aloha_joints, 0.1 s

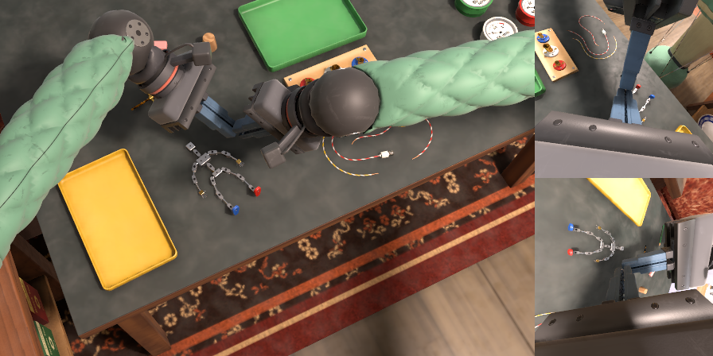R joints 92 26 -93 108 -115 52 -48, 778 156 125, 42 52 -74, 48 56 67, 4. L joints 102 43 -111 87 145 -80 83, 794 177 112, -45 -55 -70, -78 63 0, 1. Torso joints 453. Camera 337 276 964, 38 -14 -91, -33 -94 0
[1.783, 0.744, -1.941, 1.510, 2.539, -1.392, 1.440, 0.01, 1.607, 0.448, -1.625, 1.880, -2.015, 0.910, -0.838, 0.04, 0.453]

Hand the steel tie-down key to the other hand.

[1.783, 0.744, -1.941, 1.508, 2.540, -1.393, 1.440, 0.15, 1.608, 0.448, -1.625, 1.880, -2.014, 0.910, -0.839, 0.00, 0.453]
